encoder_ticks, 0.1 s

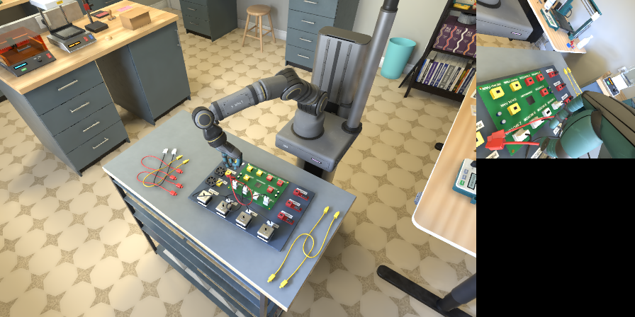R joints 0 42 -32 63 -134 -100 43, 514 -69 988, 12 -7 -99, -28 95 -10, 8, tips 13 25 103, 14 54 104, 5 36 61. Torso joints 509. Base. Camera 1011 396 1758, -51 -45 -73, -61 79 -5
2043,2523,1680,2768,529,911,2537,8,13,25,103,14,54,104,5,36,61,509,0,0,2048

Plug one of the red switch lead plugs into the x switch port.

2011,2541,1664,2733,443,882,2491,16,12,19,104,13,60,105,5,36,63,509,0,0,2048
